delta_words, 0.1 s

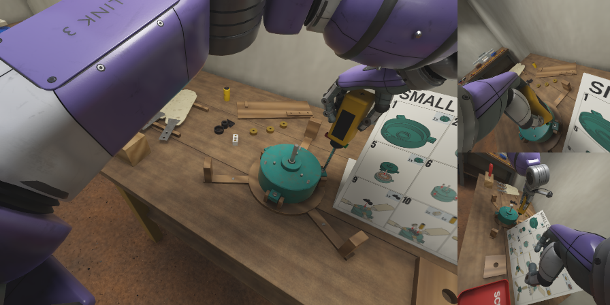R 478 169 55, 0 100 0, -34 0 94, 16, tips 17 25 106, 17 69 108, 6 44 74, -10 40 66. L 237 269 346, 6 100 6, 61 1 -79, 36, tips 15 -19 125, 21 -71 126, 4 -70 125, -12 -66 122. Base. Head 32 47. Camera 490, 0 73 68, 100 0 0

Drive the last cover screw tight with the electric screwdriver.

R right 0 open 1t500500500i500500500m500500500r500500500 L down 4 cw 4 close 15t501473493i499516496m500508497r501502500 B500500500
